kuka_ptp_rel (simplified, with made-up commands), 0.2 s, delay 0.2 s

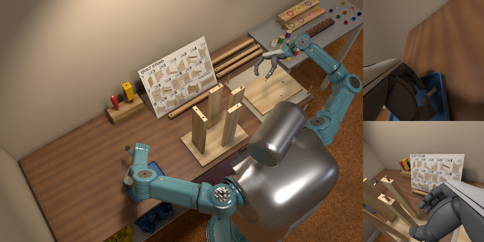R joints 63 75 -36 99 -57 78 -147, 426 -291 1191, -37 72 -58, 93 26 -27, 38, tips 15 20 124, 21 74 125, 4 73 125. L joints 85 43 -120 72 -105 85 -26, 459 445 830, 0 1 -100, 46 -89 -1, 6, tips 18 -32 106, 18 -62 107, 6 -44 74. Torso joints 349. Base. Camera -164 540 2397, 43 -27 -86, -57 -82 -2

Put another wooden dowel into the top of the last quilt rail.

R: GRIP(38.4)
L: PTP_REL {A1 -0.21, A2 -0.12, A3 0.00, A4 -0.23, A5 -0.02, A6 -0.17, A7 -0.01}
L: GRIP(6.0)
